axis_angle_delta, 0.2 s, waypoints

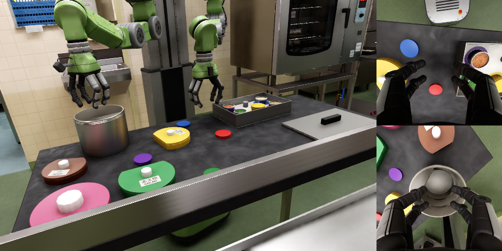R 353 -522 167, 0 0 -100, -85 -53 0, 46, tips 19 -31 147, 18 31 147, -18 31 146, -18 -31 147. L 418 -126 92, 1 0 -100, 14 99 1, 54, tips 18 35 147, 18 -35 147, -18 -35 147, -18 35 147. Base. Camera 1144 -657 376, -79 48 -39, 54 84 -7

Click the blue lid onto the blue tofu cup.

right position: 0.0 0.0 0.0; gripper: 4.6; thumb: 0.0 0.0 0.0; index: 0.0 0.0 0.0; middle: 0.0 0.0 0.0; ring: 0.0 0.0 0.0
left position: -2.3 -4.7 -0.3; rotation: -0.88 0.46 -0.11 0.5; gripper: 5.4; index: 0.0 0.0 0.0; middle: 0.0 0.0 0.0; ring: 0.0 0.0 0.0
base: 0.0 0.0 0.0
